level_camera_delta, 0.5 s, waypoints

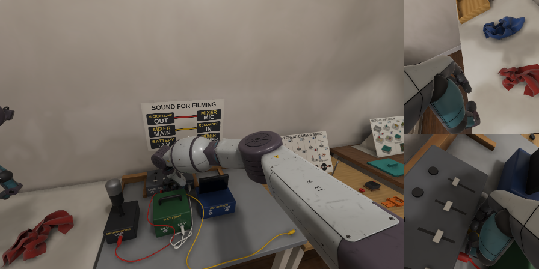R -168 636 643, -42 91 -2, 90 42 13, 0, tips 24 45 133, 28 69 136, 9 56 79. L -523 327 295, 22 97 12, 85 -25 46, 11, tips 24 -36 133, 26 -80 135, 9 -54 93. Base. Head -14 24. Camera 664, 0 41 91, 100 0 0

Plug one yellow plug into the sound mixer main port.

R500500498500499500500t503519489i504481487m500500500 L500500499500500500499t500500500i500500500m500499500 B500500500
